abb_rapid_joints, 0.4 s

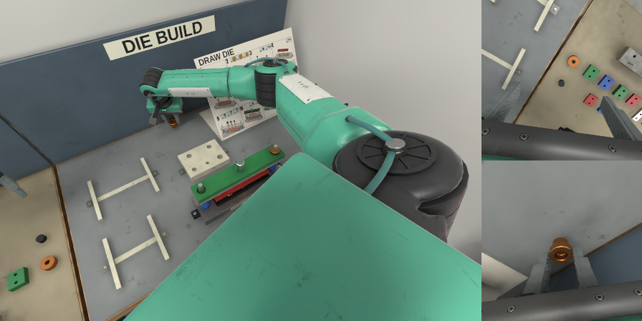R joints 68 37 -81 65 -120 74 -104, 754 -364 57, 20 -19 -96, 69 72 0, 31. L joints 79 34 -75 98 -98 100 -109, 600 141 253, 0 0 -100, -15 99 0, 110. Torso joints 753. Base. Head -47 53. Camera 109 -55 686, 41 -44 -80, -73 -69 0
T_ROB_R: MoveAbsJ [67.7,36.9,-80.9,64.5,-120.2,73.6,-104.4], vmax, fine, tool0;
T_ROB_R: g_MoveTo 30.8;
T_ROB_L: MoveAbsJ [79.2,33.7,-75.2,98.2,-98.0,99.9,-108.7], vmax, fine, tool0;
T_ROB_L: g_MoveTo 110.0;
Set_torso [753.1];
Set_base [0.0,0.0,0.0];
Set_head [-46.7,52.8];

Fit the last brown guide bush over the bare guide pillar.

T_ROB_R: MoveAbsJ [67.8,46.0,-81.2,88.9,-121.4,81.8,-90.9], vmax, fine, tool0;
T_ROB_R: g_MoveTo 0.0;
T_ROB_L: MoveAbsJ [79.2,33.7,-75.2,98.1,-98.0,99.8,-108.7], vmax, fine, tool0;
Set_base [-0.1,0.0,0.0];
Set_head [-46.6,52.7];
